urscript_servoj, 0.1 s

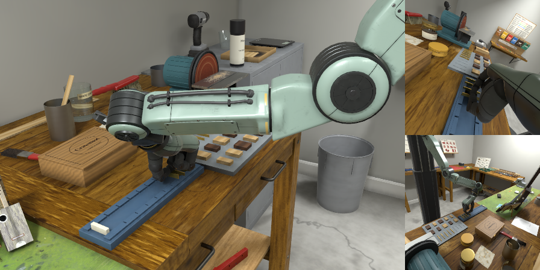R joints -24 28 57 -43 -97 122, 644 73 28, 20 -13 -97, -9 -99 12, 0, tips 22 48 129, 26 63 131, 8 55 75, -13 52 67. Torso joints 809. Base. Camera 151 649 463, 52 -75 -41, -83 -56 -2
servoj([-0.4162, 0.4824, 1.0021, -0.7585, -1.6985, 2.1245])
rq_move(255)
set_thumb([0.022, 0.048, 0.129])
set_index([0.026, 0.063, 0.131])
set_middle([0.008, 0.055, 0.075])
set_ring([-0.013, 0.052, 0.067])
set_torso([0.809])
set_base([0.000, 0.000, 0.0000])

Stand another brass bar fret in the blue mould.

servoj([-0.4136, 0.4845, 0.9951, -0.7507, -1.6909, 2.1395])
set_thumb([0.023, 0.053, 0.127])
set_index([0.026, 0.058, 0.128])
set_ring([-0.013, 0.052, 0.068])
set_base([0.000, 0.000, -0.0003])
